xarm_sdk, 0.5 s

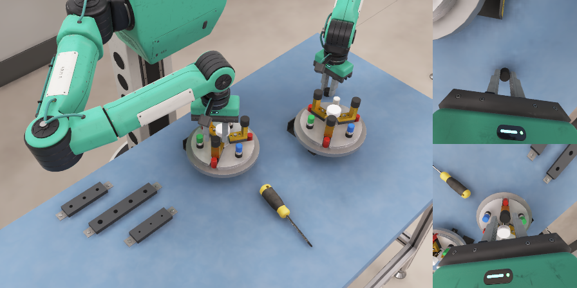R 472 -171 163, 1 0 -100, -71 -71 -1, 32. L 456 304 22, 1 -1 -100, -100 0 -1, 21. Base. Camera 1135 -741 1116, -50 43 -75, 66 75 0
right.set_servo_cartesian([472.2, -171.5, 162.9, -179.7, -0.3, -44.9])
right.set_gripper_position(247)
left.set_servo_cartesian([455.9, 303.6, 21.9, -179.7, -0.3, -90.1])
left.set_gripper_position(166)
base.move(0.0, 0.0, 0.0)

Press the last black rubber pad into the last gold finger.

right.set_servo_cartesian([567.3, -176.3, 195.7, -179.8, -0.3, -44.9])
right.set_gripper_position(340)
left.set_servo_cartesian([455.7, 303.8, 20.9, -179.7, -0.3, -90.1])
left.set_gripper_position(0)
base.move(0.1, -0.2, 0.0)
